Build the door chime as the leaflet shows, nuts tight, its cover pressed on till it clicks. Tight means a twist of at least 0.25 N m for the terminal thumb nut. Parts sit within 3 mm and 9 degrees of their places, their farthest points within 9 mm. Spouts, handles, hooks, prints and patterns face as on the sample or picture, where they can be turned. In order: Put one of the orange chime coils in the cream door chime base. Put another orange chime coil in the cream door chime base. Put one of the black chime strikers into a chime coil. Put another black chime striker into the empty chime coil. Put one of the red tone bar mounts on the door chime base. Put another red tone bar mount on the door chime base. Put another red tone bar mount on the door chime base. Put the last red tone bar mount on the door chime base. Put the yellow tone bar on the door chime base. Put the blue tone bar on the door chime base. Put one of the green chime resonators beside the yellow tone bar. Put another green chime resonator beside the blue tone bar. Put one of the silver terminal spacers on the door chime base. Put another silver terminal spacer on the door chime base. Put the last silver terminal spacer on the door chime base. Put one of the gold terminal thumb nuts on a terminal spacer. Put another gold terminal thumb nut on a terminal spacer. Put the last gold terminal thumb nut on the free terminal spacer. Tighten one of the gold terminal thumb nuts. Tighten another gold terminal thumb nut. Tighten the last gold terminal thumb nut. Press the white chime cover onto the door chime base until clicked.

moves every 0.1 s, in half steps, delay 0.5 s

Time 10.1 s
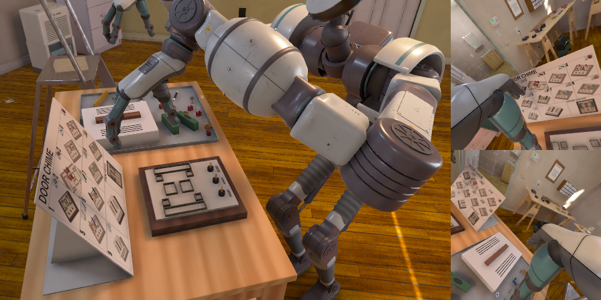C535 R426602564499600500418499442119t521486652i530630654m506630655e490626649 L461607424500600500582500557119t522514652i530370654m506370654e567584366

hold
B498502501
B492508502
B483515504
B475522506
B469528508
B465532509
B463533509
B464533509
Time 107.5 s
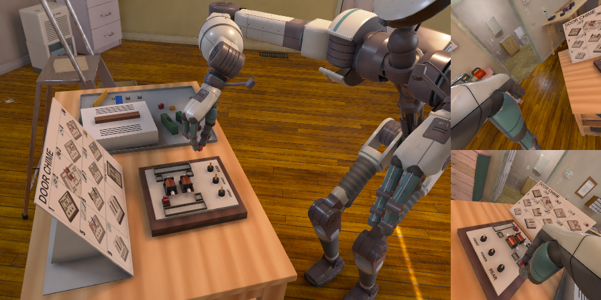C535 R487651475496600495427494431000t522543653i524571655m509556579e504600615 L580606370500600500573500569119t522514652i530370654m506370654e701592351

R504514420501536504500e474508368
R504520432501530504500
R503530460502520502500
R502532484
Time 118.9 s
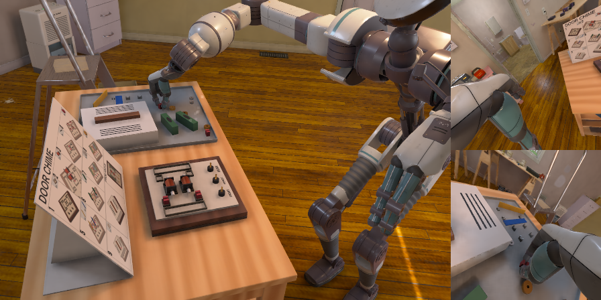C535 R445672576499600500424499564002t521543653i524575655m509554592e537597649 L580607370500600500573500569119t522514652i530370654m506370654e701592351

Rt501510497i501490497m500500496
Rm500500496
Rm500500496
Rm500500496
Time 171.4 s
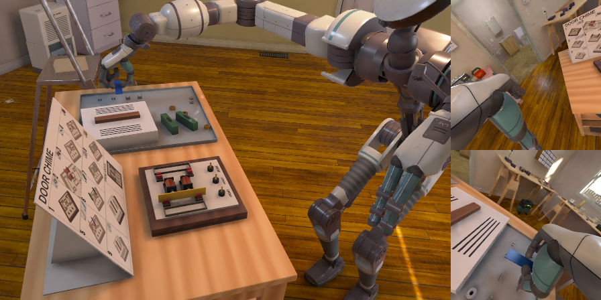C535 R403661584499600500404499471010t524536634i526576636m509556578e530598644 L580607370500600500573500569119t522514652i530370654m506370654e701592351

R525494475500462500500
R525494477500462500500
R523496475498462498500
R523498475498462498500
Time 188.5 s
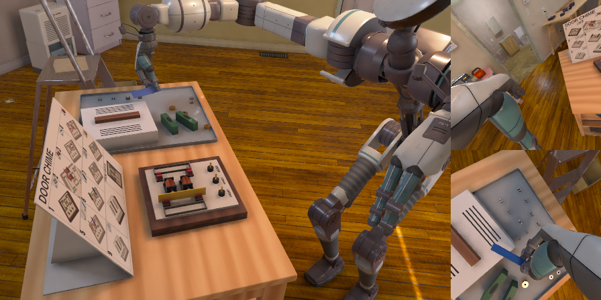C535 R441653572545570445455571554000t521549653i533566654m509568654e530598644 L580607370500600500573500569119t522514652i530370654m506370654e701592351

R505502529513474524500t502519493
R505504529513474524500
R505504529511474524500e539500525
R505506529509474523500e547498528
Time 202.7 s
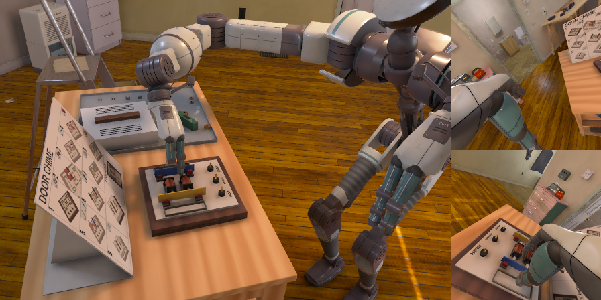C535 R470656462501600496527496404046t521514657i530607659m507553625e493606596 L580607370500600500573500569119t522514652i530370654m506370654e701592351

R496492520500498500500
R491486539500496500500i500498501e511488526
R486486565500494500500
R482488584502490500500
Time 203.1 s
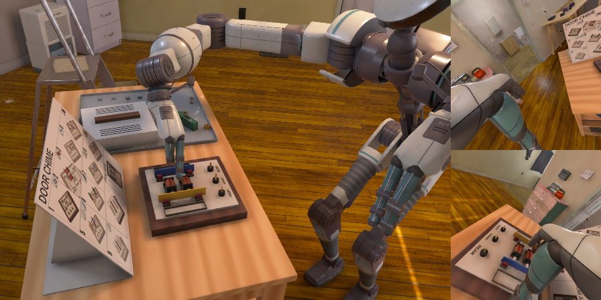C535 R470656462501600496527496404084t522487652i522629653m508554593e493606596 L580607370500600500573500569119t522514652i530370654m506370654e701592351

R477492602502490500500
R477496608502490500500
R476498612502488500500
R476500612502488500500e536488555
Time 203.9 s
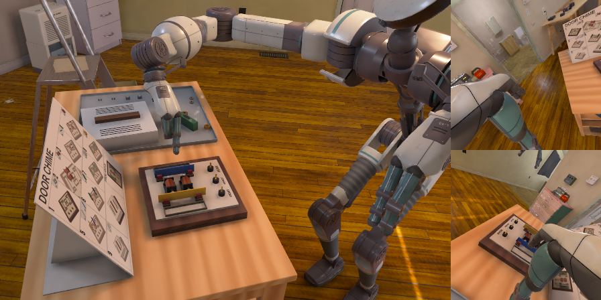C535 R464653489500600497536497407080t522489653i522625654m508554593e501604612 L580607370500600500573500569119t522514652i530370654m506370654e701592351

R477516606502490498500
R478520596504490500500
R485528569504492500500
R491534543
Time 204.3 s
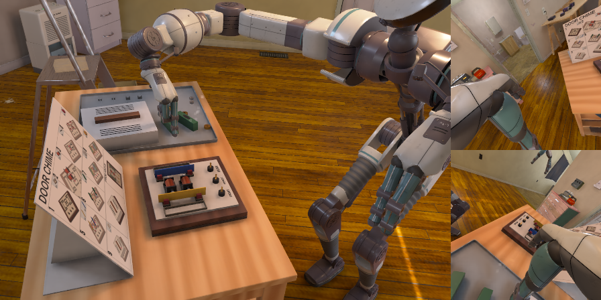C535 R459654513499600498544499410080t522489653i522625654m508554593e509602623 L580607370500600500573500569119t522514652i530370654m506370654e702592352

R494524517502498500500
R497510506
hold
hold
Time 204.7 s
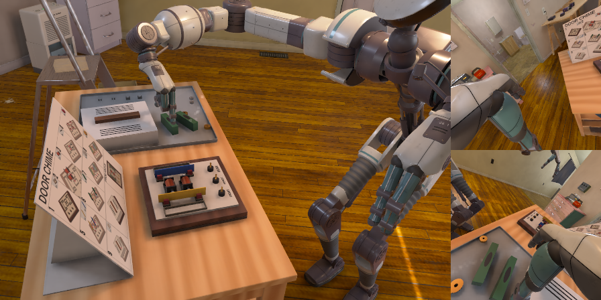C535 R454657535499600499550500413080t522489653i522625654m508554593e517601632 L580606370500600500573500569119t522514652i530370654m506370654e702592352

R511506505
R521514511
R519522512
R511526507
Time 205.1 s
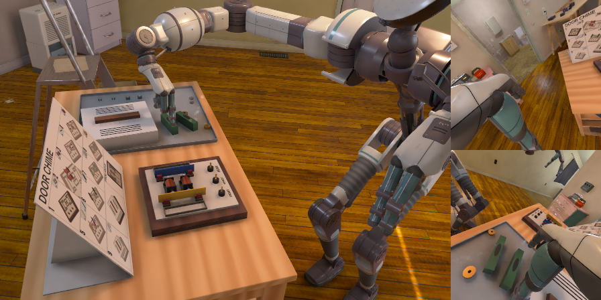C535 R453661538499600500551500414080t522489653i522625654m508554593e518601633 L580607370500600500573500569119t522514652i530370654m506370654e702592351

R504528502
R500524500
R498518500
R500512500
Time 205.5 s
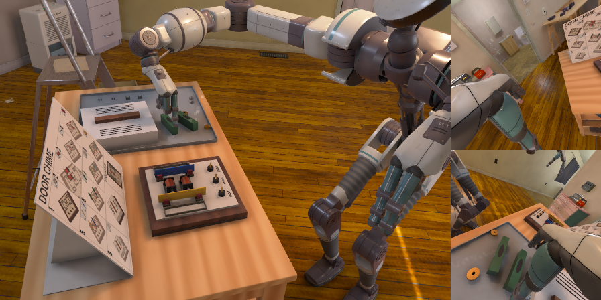C535 R456663540499600500551501414080t522489653i522625654m508554593e520601635 L580607370500600500573500569119t522514652i530370654m506370654e701592351

hold
R500502498
hold
R500500500
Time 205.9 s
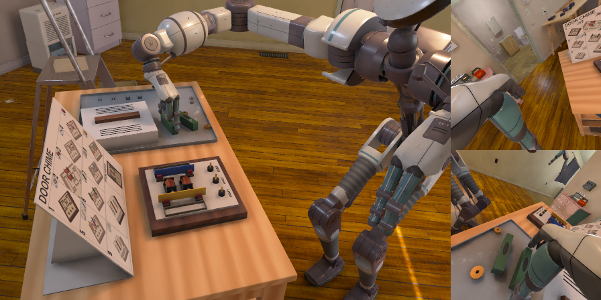C535 R457669540499600500551501414080t522489653i522625654m508554593e520601636 L580607370500600500573500569119t522514652i530370654m506370654e702592351

Rt500503500i500498500
Rt500506500i500495500
Ri500495500
Rt499506500i499504499
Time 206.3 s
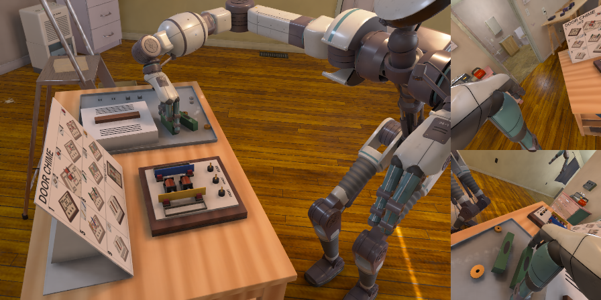C535 R457670540499600500551501414080t522489653i522625654m508554593e520601636 L580607370500600500573500569119t522514652i530370654m506370654e701592351

Rt500506502i500502500m500500499
Rt500511503i500496501m500500496
Rt501512503i501486503
Rm500500496
Rt500511501i500487502m501500496
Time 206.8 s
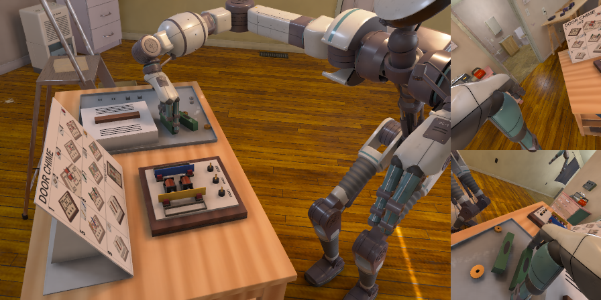C535 R457670540499600500551500414073t522493653i522618656m508554593e520601636 L580607370500600500573500569119t522514652i530370654m506370654e701592351

Ri500489502m501500496
Rm500500496
R500498500m500500496
R500484498
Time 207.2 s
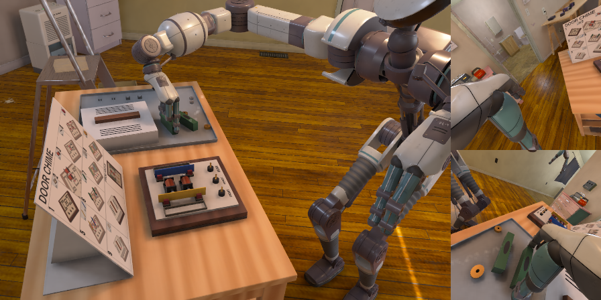C535 R457670540499600500551501414069t521497654i522620656m508554590e520601636 L580607370500600500573500569119t522514652i530370654m506370654e701592351

R500470496500502500500m500500496
R501454488500506500500
R505446476500512500500
R510440455500520500500t501513502m500501498
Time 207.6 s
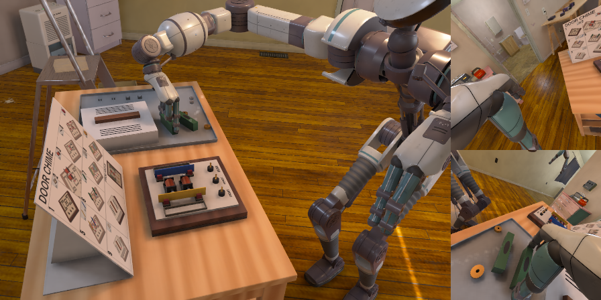C535 R457670540499600500551501414069t521497654i522618656m509555585e520601636 L580607370500600500573500569119t522514652i530370654m506370654e701592351

R514442435500530500500
R516448421498536500500
R518460418498538500500
R518468416498538500500
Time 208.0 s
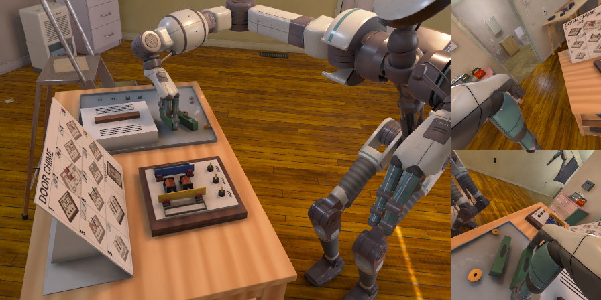C535 R457664539499600500550500413070t521496654i522618656m509555580e521601636 L580607370500600500573500569119t522514652i530370654m506370654e701592351

R518474418498538500500
R516478417498538500500
R516484417498538502500
R518486416498538502500e473496473
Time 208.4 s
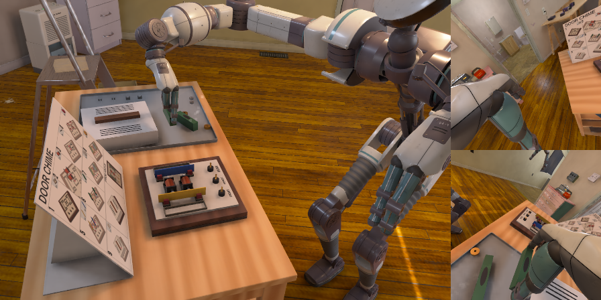C535 R459652527499600500531501405070t522496654i522618656m509556579e520600635 L580607370500600500573500569119t522514652i530370654m506370654e701592351

R518488416498538502500e470492466
R518490416498540502500
R518494416500540502500
R516494417500538502500
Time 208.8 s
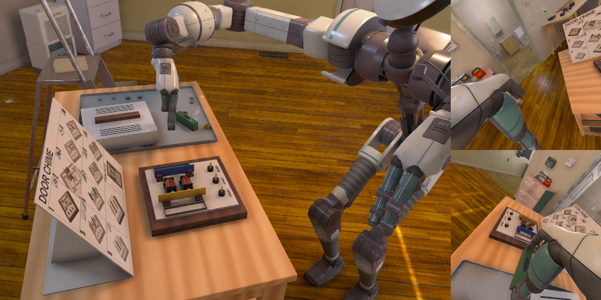C535 R463646509500600500504500400070t522496654i522618656m509556579e516601631 L580607370500600500573500569119t522514652i530370654m506370654e701592351

R516496417498538502500
R516498417498538502500
R516500415500538502500e453498420
R518502416500538502500e454494412
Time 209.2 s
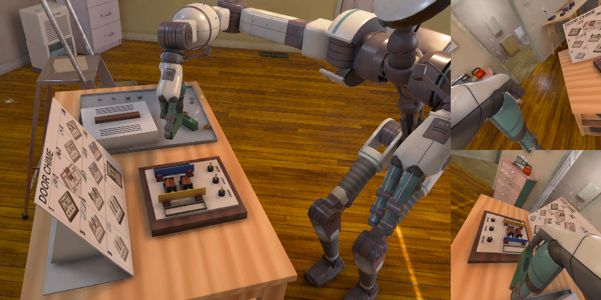C535 R467643492500600499476499403070t522496654i522618656m509556579e510600624 L580607370500600500573500569119t522514652i530370654m506370654e701592351

R518504416500540502500
R518506418500540502500
R518510418500538502500
R516510417500538502500
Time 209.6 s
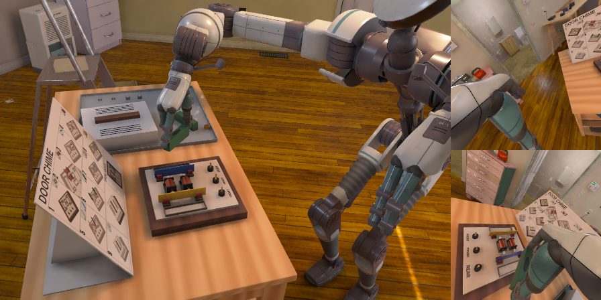C535 R470642477500600499453499412070t522496654i522618656m509556579e501601611 L580607370500600500573500569119t522514652i530370654m506370654e701592351

R516514415502538502500e470500383
R516520415502538502500e475500376
R518526420502536502500e483506379
R514536433502532502500e491514396
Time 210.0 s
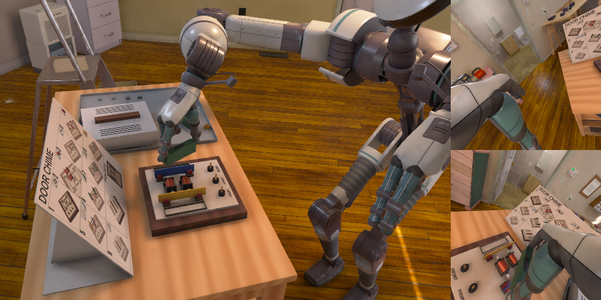C535 R474643457499600499428499431070t522496654i522618656m509556579e492601592 L580607370500600500573500569119t522514652i530370654m506370654e701592351

R510540449502524502500e495516423
R507542473500514502500e499518456
R503536490
R500520500
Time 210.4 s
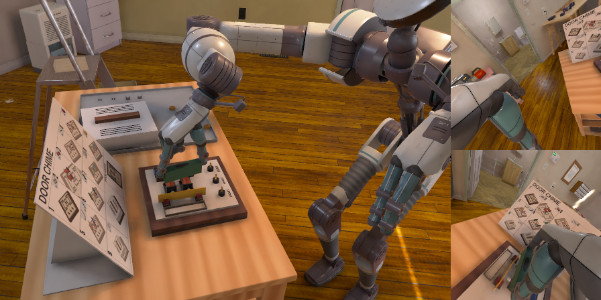C535 R478645439499600499412498453070t522496654i522618656m509556579e485602568 L580606370500600500573500569119t522514652i530370654m506370654e701592351

hold
R500500500
hold
R500502500
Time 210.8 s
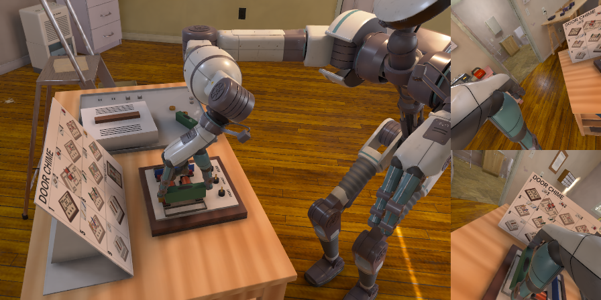C535 R480653428498600499405498470070t522496654i522618656m509556579e484605551 L580607370500600500573500569119t522514652i530370654m506370654e701592351

R500512500500498500500
R502522500
R502526500502498498500
R500522500
R500516498500500500500
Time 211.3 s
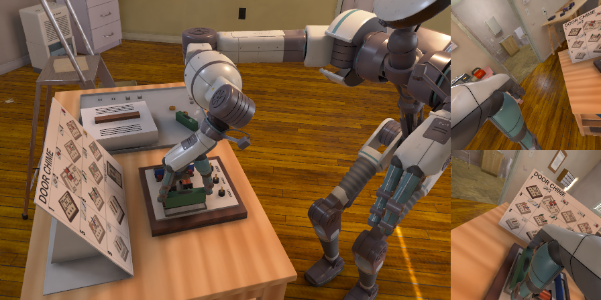C535 R480656428497600499405497470070t522496654i522618656m509556579e484607551 L580607370500600500573500569119t522514652i530370654m506370654e701592351

R500512500
hold
hold
hold
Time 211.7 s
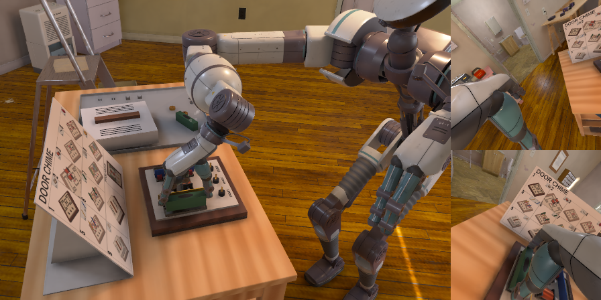C535 R480660428498600500405498469070t522496654i522618656m509556579e484608551 L580607370500600500573500569119t522514652i530370654m506370654e701592351

Rt500509501i500492501
Rt500503501i500497501
Rt500499500i501500500
Ri500501500
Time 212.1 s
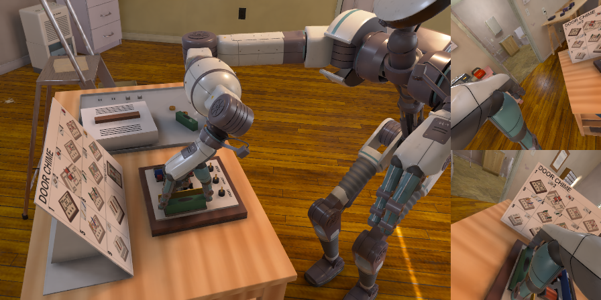C535 R480662428498600500405498469070t522496654i522618656m509556579e484610551 L580606370500600500573500569119t522514652i530370654m506370654e701592351

R502502500
Rt500500501i500501499
Rt500497500i500503499
Rt500493498i500506498m500499504
Rt500493498i500510497m500500507
Rt500496499i500512496m500501509
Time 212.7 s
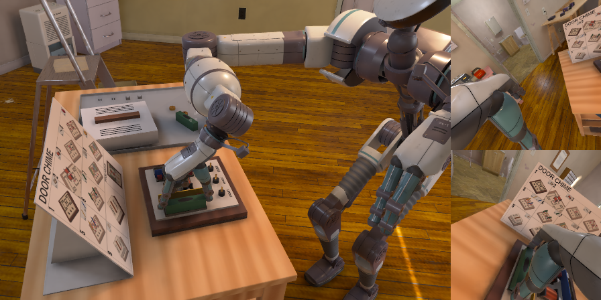C535 R480662428498600500405498469073t522494654i522619656m509556579e484610551 L580607370500600500573500569119t522514652i530370654m506370654e701592351

Rm500500508
Ri500503499m500499506
Rm500499505
hold
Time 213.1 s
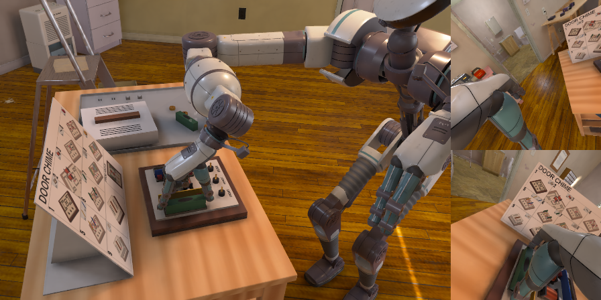C535 R480662428498600500405498469077t522491653i522620656m509555579e484610551 L580607370500600500573500569119t522514652i530370654m506370654e701592351

hold
hold
hold
hold
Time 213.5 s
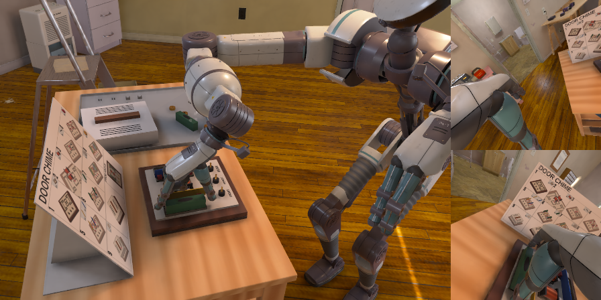C535 R480662428498600500405498469084t522487652i522628653m509555590e485610551 L580607370500600500573500569119t522514652i530370654m506370654e701592351

R500480502
R499460508500502500500e497474506
R498444530500508500500
R499444556500514500500
R496450582500522500500
R496462598500526498500e506482569
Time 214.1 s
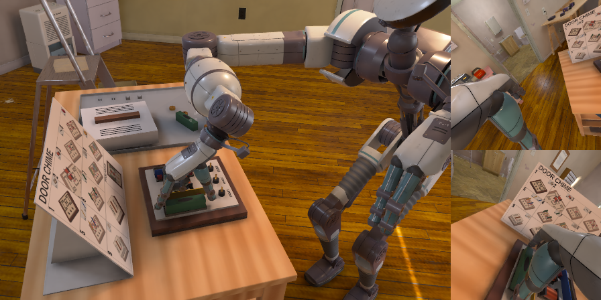C535 R480662428498600500405498469084t522487652i522627654m509555592e484610551 L580607370500600500573500569119t522514652i530370654m506370654e701592351

R495470606502528498500e509482576
R497476608502530498500e511486576
R496484610502530500500e515492578
R494488612502530500500e518492581
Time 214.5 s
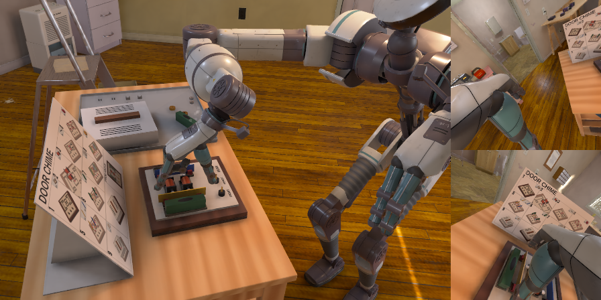C535 R480651436497600499403497476084t522487652i522627654m509555592e484605555 L580607370500600500573500569119t522514652i530370654m506370654e701592351

R494488612502530498500
R496494612502532498500
R496498612502532498500
R494502612502530498500
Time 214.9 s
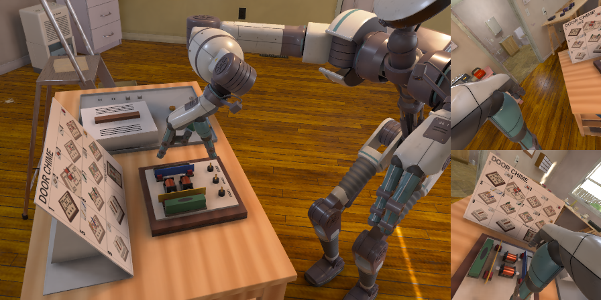C535 R479645458498600499400498497084t522487652i522627654m509555592e486601571 L580607370500600500573500569119t522514652i530370654m506370654e701592351

R494502612502530498500
R494504612502530498500e540496582
R496508612502530500500e546492584
R496512610502530500500
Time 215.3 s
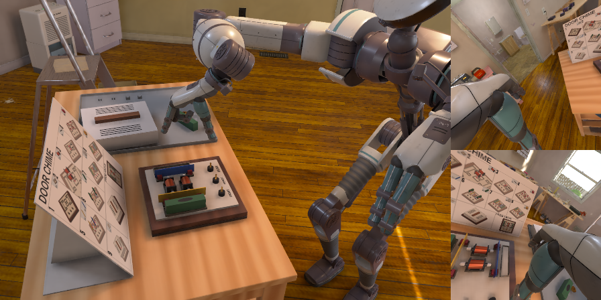C535 R478643482498600499402498519084t522487652i522627654m509555592e491601589 L580607370500600500573500569119t522514652i530370654m506370654e701592351

R494514610502530500500
R494520610502530498500
R497524608500530498500
R497530604500528500500
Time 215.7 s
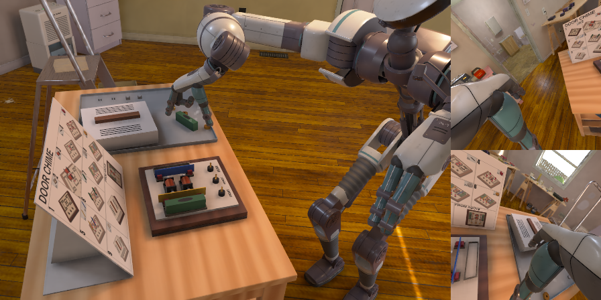C535 R477643505499600500408499539084t522487652i522627654m509555592e498601607 L580607370500600500573500569119t522514652i530370654m506370654e701592351

R496540594502526500500
R496548578502522500500
R498554550502514500500
R499550526500508500500
